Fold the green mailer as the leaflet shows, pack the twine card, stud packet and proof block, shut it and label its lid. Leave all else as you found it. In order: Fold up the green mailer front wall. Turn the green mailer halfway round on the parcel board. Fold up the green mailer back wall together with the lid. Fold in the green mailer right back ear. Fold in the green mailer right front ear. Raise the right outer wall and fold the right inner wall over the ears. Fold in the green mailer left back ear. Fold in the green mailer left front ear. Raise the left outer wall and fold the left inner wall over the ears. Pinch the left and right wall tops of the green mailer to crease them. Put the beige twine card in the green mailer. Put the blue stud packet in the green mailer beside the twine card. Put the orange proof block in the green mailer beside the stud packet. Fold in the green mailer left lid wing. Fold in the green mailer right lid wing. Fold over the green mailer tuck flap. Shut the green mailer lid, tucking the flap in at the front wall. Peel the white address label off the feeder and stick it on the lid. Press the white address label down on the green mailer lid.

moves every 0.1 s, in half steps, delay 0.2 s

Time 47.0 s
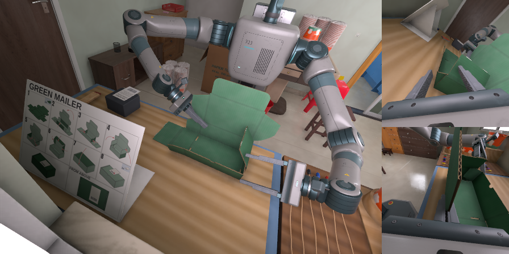C542 R536628394579550464459499409002e443557484 L563623338420533550516432571080e673609369

L515490526508522448500
L513490519506516460500
hold
hold
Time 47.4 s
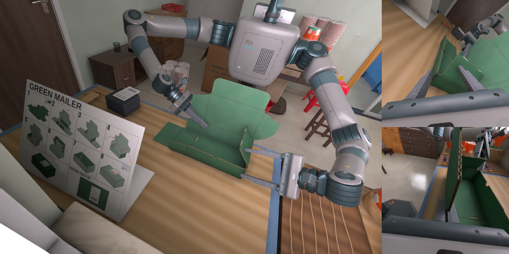C542 R536628395579550464459500409002e443557484 L565622343434548559507426567080e668600364

hold
hold
L497508503487504469464
L494518500471508439500
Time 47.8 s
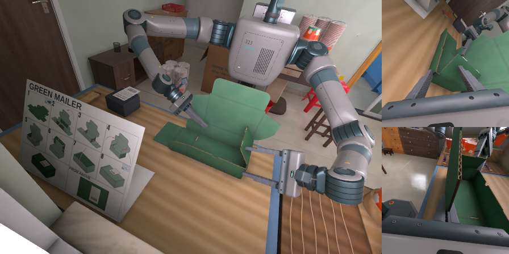C542 R536628394579550465459500409002e443557484 L566621344442553562502425566080e665596363

L490524497458512413500
L484524503455512408500
R503502497 L489520503454500425500
L493514502455488450500
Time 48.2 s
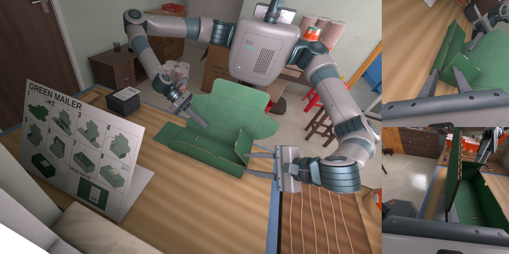C542 R536628395579550465459500409002e443557484 L566623343460573555487435575045e658587359

L499512504455482471500
L501512504454484479500
L501518504453488481500
L501526504453494481500
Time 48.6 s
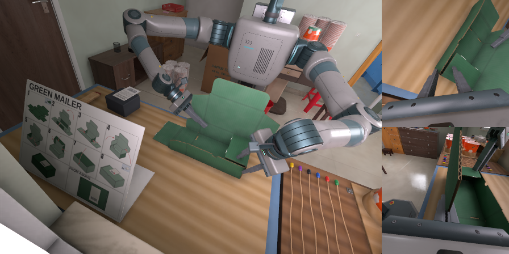C542 R536628395579550464459500409002e443556484 L564626343488594533467465588044e648576357

L501538504461496484500
L503548503472498489500
L503544503485500493500
hold
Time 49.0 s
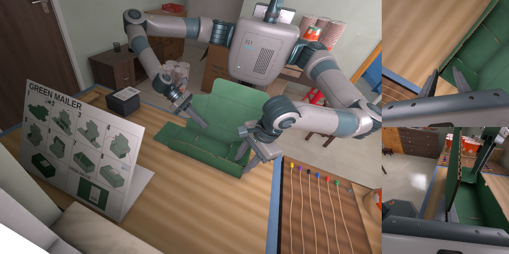C542 R536628395579550464459500409002e443556484 L564628343497600507461493592045e648572357

L505516504498500499500
L505508504
hold
hold
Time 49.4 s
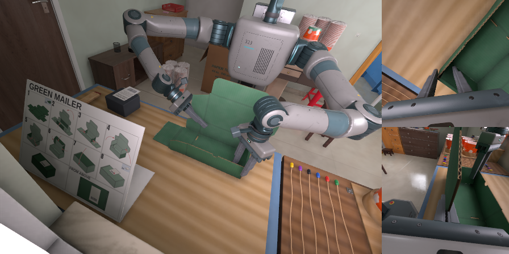C542 R536628395579550465459500409002e443556484 L564633343500600500461500592045e647574357

L511506499500492500517
L516506497500482500500
L525508501500466500500
L531510510500452500500
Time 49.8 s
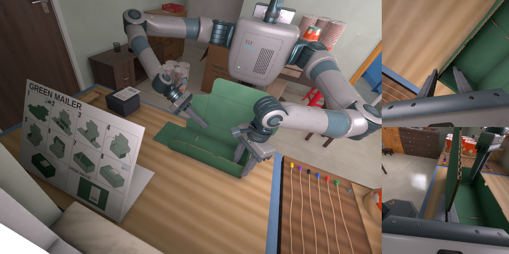C542 R536628395579550465459500409002e443556484 L564633343500600500460500592061e648574357

L532512525500442500500
L532514539500438500500
L530514551501438498500
L530514558501438498500
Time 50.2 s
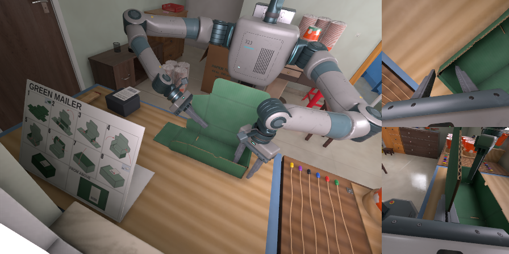C542 R536628395579550465460500409002e443556483 L568635344500600500440500580062e652576357

L532512565501436498500
L532510566500440500500
L524508551500456500500
L514504529
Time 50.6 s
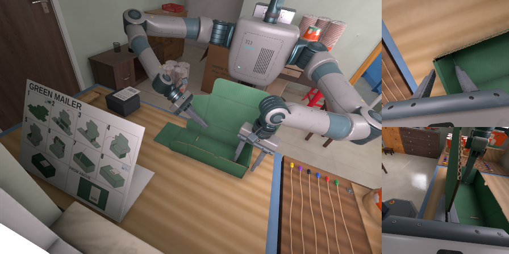C542 R536628395579550465460500408002e443556483 L572637353500600500416500554062e657579358

hold
hold
hold
hold
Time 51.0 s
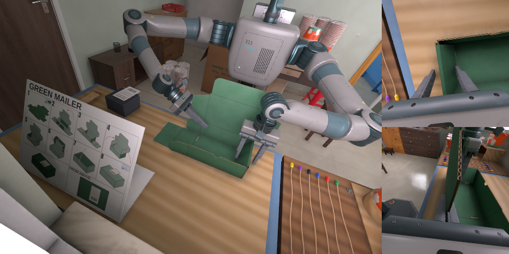C542 R536628395579550465460500408002e443556483 L575638359500600499407500537062e660581358

L504498501502502501460
L506498500500502500460
L509498499500502500460
L509496497501502498470
L509500497
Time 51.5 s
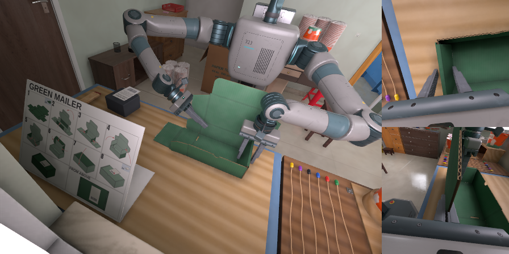C542 R536628395579550465460500408002e443556483 L575638360499600500407499537031e660581358

L502500501
hold
L499500502500500500500
hold
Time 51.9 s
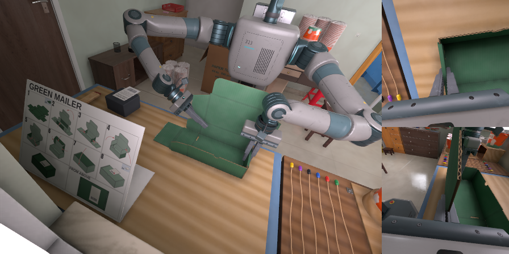C542 R536628395579550465460500408002e443556483 L576638359500600500408500538009e661581358

hold
L507508498
L514518496
L514530496
L514542496
L514556496
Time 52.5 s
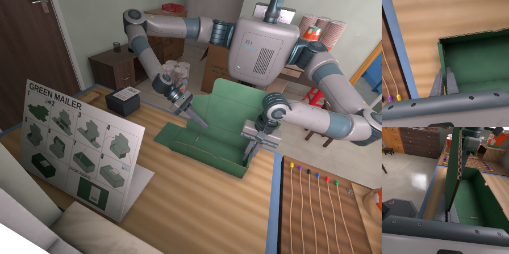C542 R536628395579550465460500409002e443556483 L576638359500600500408500539008e661581358

L514566496
L514568496
hold
hold
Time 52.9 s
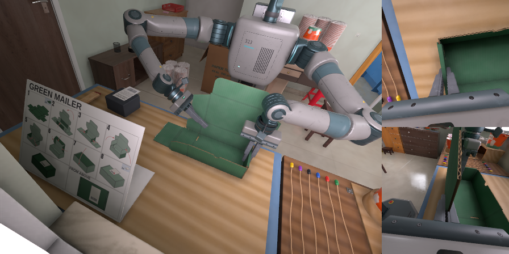C542 R536628395579550464460499409002e443557483 L576639359499600499408499539010e661582358

hold
hold
R498502499503502499533 L510522501
L506502502
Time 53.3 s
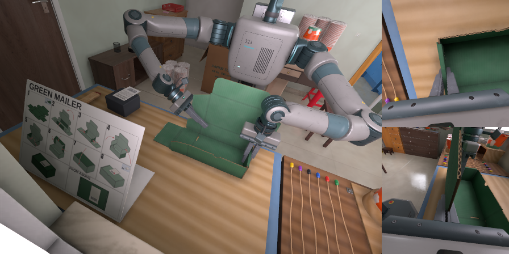C542 R536628395579550465460499409002e443557483 L576641359499600499408500539009e661583358

L506498502
R497492501 L506496502
R474476515
R445462529
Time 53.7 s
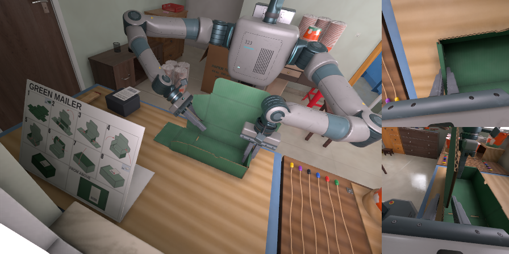C542 R536629394579550465459500409035e443557483 L576641358499600499408500539009e661583358

R415456543501500504500
R400462552504498508500
R389478561506496514500
R390494564507494517500
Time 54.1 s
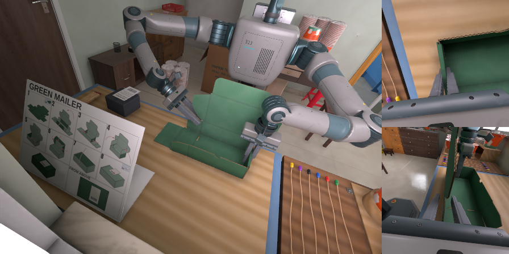C542 R527624399579551464459500409035e441555491 L577640359500600500408500538009e661582358

R417502550506496514500
hold
R484502512503498505500
hold
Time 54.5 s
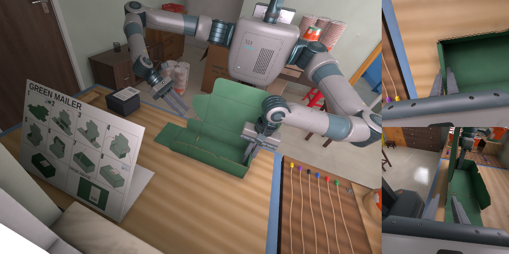C542 R510622408575558468461500408035e440552506 L577640359500600500408500538009e661582358

hold
hold
R524536516507498513464e502504482
R547570525513496525500e502506459
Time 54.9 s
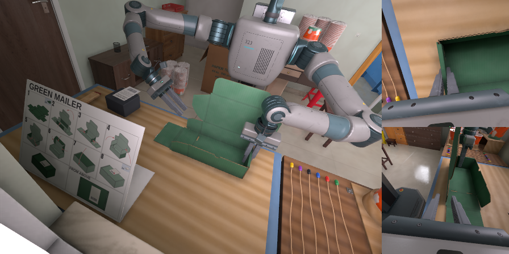C542 R509622409575559469461500408035e440551507 L577640359500600500408500539009e661582358

R565578514518496531500e509504425
R564562489516496530500
R543542457518494524500
R516524436519490519500
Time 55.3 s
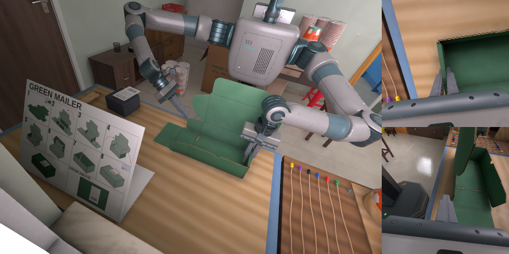C542 R516632411567569475463502407000e440552502 L577640359500600500408500538009e661582358

R501512423527482513500
R502506421536478511500
R514502423543474509500
R527500427547474511500e596496314
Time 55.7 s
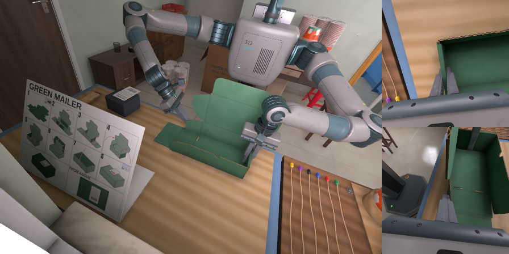C542 R518637401561578489469511406000e444549483 L577640358500600500408500538009e661583358

R544496434546476512500e608498324
R559496445541480515500e615494339
R571496461529488520500
R576496480518494522500
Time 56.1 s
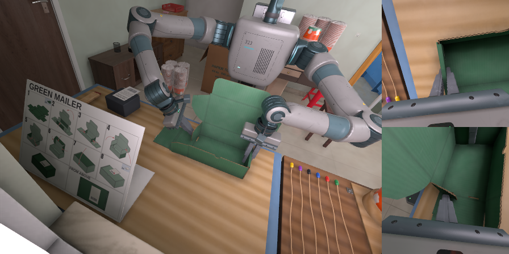C542 R522637389556581518481534408000e457548454 L577640358500600500407500538009e661582358

R574496498509498519500 L501498504
R565498512
R544498512
hold
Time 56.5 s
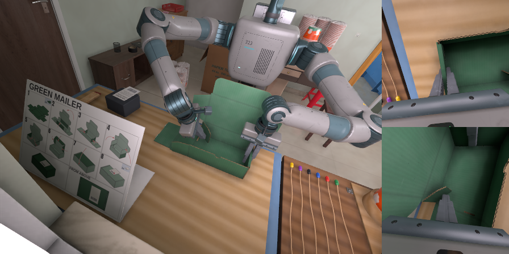C542 R534637386546584530481542411000e471544437 L577640359500600500408500539009e661582358

hold
hold
hold
hold
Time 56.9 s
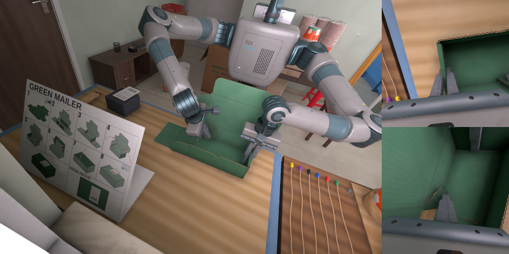C542 R538637386545584530480542411000e473543435 L577640359500600500408500539009e661582358

hold
hold
R499500504
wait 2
R468480494496502501500
R436458484489504501500
R408434467482508505500
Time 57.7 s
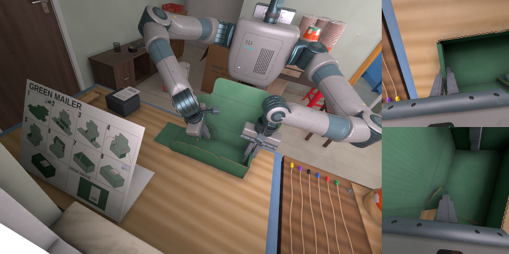C542 R538637387545584530480542411000e473543436 L577640359500600500408500539009e661582358

R396424451475510513500e474446544
R394420425469512526500e495428530
R398422399463514537500e517422512
R401442375464514541500e536442486
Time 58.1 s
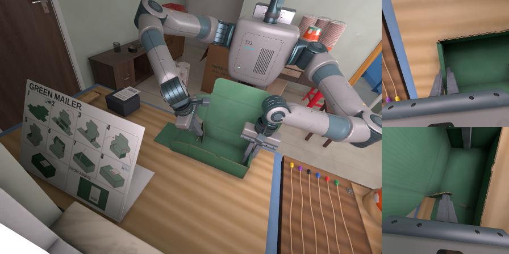C542 R526629382544587521476534409000e468538442 L577640359500600500408500539009e661582358

R410472361464514541500
R426516376472510535500e538520453
R446556404480508525500
R468588448487504515500
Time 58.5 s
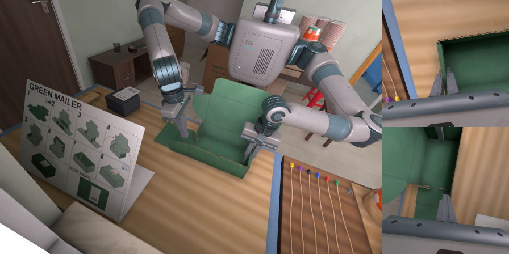C542 R509619364526597500464510407000e472527443 L577640359500600500408500538009e661583358

R487600488490502505500
R500580534493500496500
R508550569493500489500
R516522591493500487500
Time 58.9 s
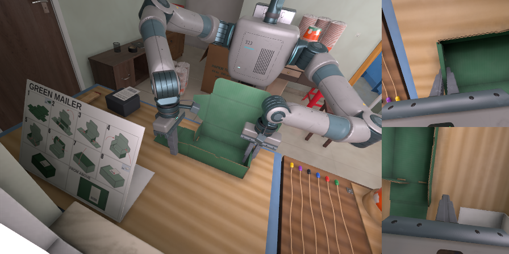C542 R502630352516598491461498408000e474535437 L577640359500600500408500539009e661582358

R526508596495500490500e439506569
R545502590498500493500
R561502578
R581502555498500499500
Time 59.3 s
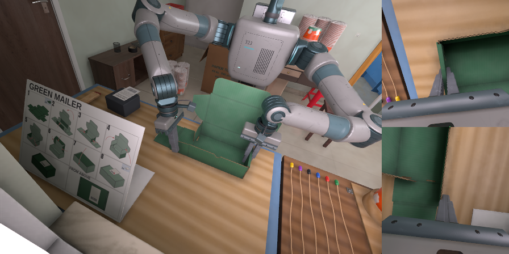C542 R504636364521597487461496408000e465536447 L577640359500600500408500539009e661582358

R592500529496502501500
R595498498495502503500
R586498473495502503500
R569498453
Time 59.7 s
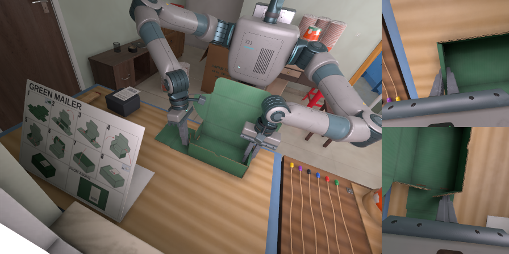C542 R515637373522597485460495408000e463533450 L577640359500600500408500540009e661582358

R552498447
R531498461498500499500
hold
hold
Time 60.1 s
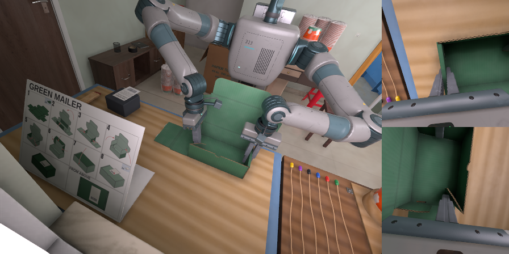C542 R527637368520597483459493409000e471532441 L577640359500600500408500538009e661582358

hold
R500498500
Re503502497
hold
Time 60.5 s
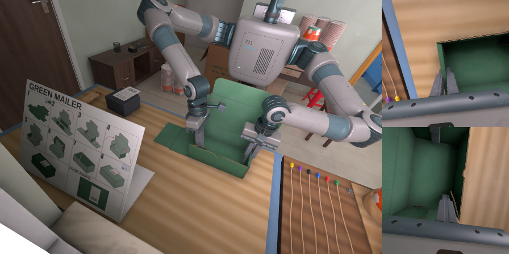C542 R529637365520596483459492409000e472533439 L577640359500600500408500538009e661582358

hold
hold
R477484526502500494500
R453468550504502489500
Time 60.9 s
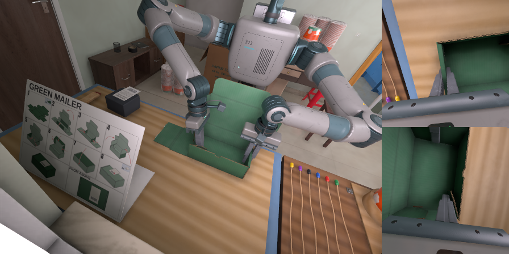C542 R529637365520596483460492409000e473533439 L577640359500600500408500538009e661582358

R430452568508516482500
R422444574514532477500e425496598
R427442565521552473500e438492592
R435444555526566470500
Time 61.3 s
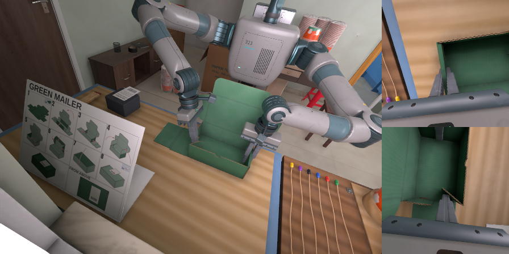C542 R521632372526595484455497411000e465533447 L577640359500600500408500538009e661582358

R441448547528574471500
R440450544528576471500
R438456543528576471500 L502498501503500505500
R434464542529576469500e458522579 L502498501503500509500
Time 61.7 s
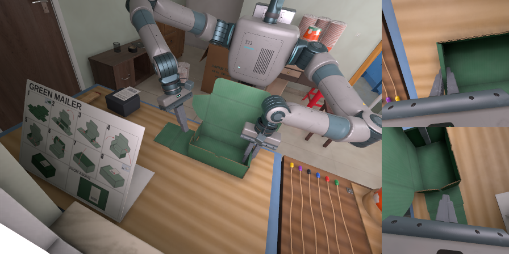C542 R510623381536592485428517433000e456531463 L577640359500600500408500538009e661582358

R427480544530576470500e458534579 L502498501506500514500
R420494546532576470500e461540578 L504498499508500515500
R413508550534574471500e463550577 L504498501507500517500
R409522551536572472500e468550576 L504498501507500517500
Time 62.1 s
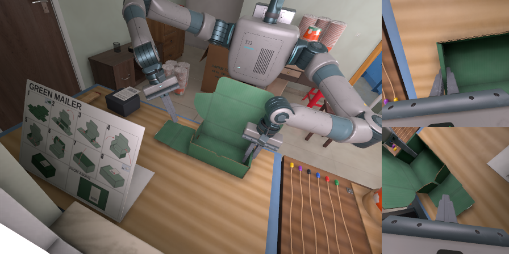C542 R499618388544588482412539474000e449533477 L577640359495600502408495539009e664583359

R411538550534568473500
R422552543529558474500
R446570531519540481500
R472580516509520486500
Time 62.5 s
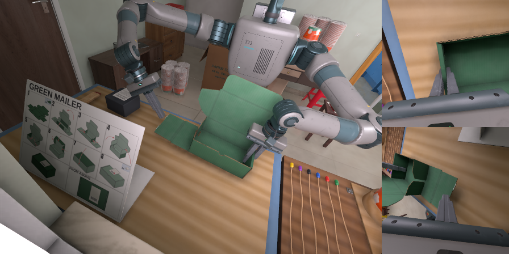C542 R485622396551584479418554518000e443540490 L577640359487599505409486538009e670585360

R506574502500508492500
R531556489498502493500
R548520481496500492500
R557486478495500488500
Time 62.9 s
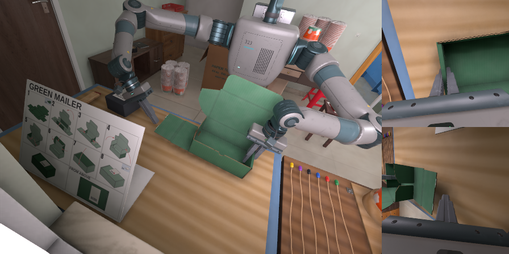C542 R480635398556580477426560531000e441548494 L577640358487599505409486538009e670585360

R559444479493500483500 L502498501499500496500
R560416477490500478500e501494496 L501498503497500491500
R569404473490500478500e502488492 L499498502494500486500
R579408470491500481500e505484483 L499498504494500486500
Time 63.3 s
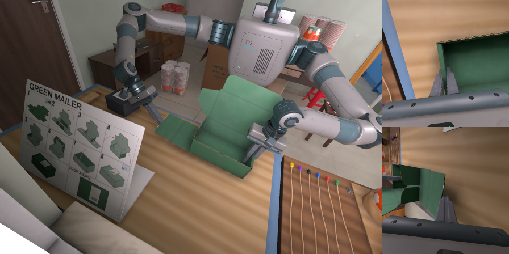C542 R489632395561575475431566529000e442551491 L577640358488599505409487538009e670585360

R563436478e505488483 L499498502494500486500
R540464487496500492500e504492487 L499498502494500486500
Re502496494
hold
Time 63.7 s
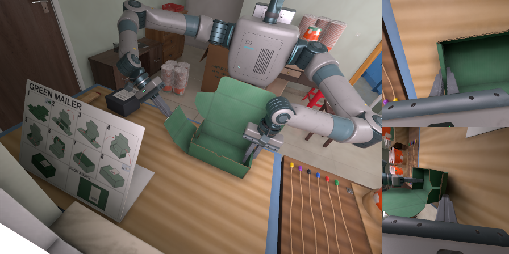C542 R499619390568568472437573526000e442548490 L577640359496600502408496539009e665583359

R502496501
hold
L504500501499500497500
hold
hold
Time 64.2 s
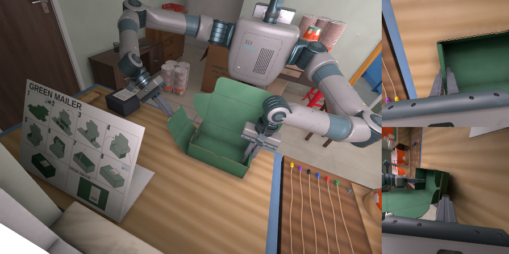C542 R500618390569567471438574526000e442547490 L577640359499600501408499539009e662583358

hold
R502496501 L503500503
hold
hold
hold
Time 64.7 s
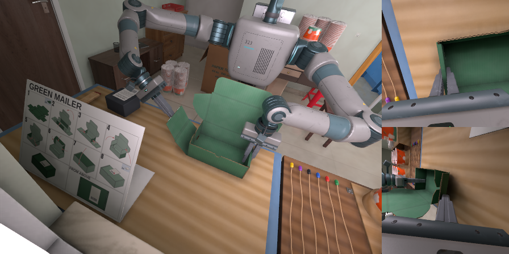C542 R500618390569567471438574526000e442547490 L577640359499600500408499538009e662583358

R514498496499500497540
R523500493499500497540
R533504489497500495539
R540504487497500495500
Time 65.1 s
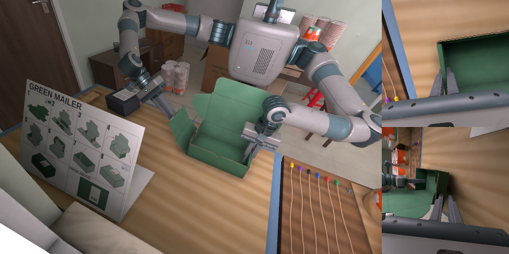C542 R501618389569566471439575526030e442547490 L577640359499600500408499538009e662583358

R559504479
R581502469
R593504464501500498500
R593508464499500497500
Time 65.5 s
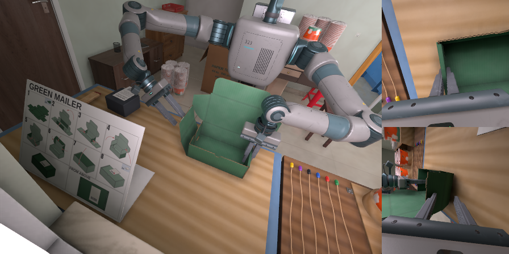C542 R508619387571564470441577525054e443549487 L577640359500600499408500539009e662583358

R585516468500500500500
R576520471502500507500
R557518480508500521500
R540514487514500536500
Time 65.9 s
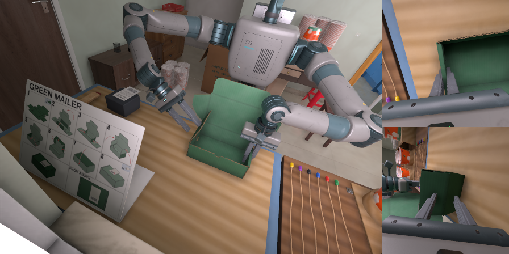C542 R522621381571564471441577525054e446549477 L577640359500600499408500539009e662583358

R525512493520500548500
R514512496522500555500e581388408
R509514497522500557500e585410409
R507520498522500557500e584438411
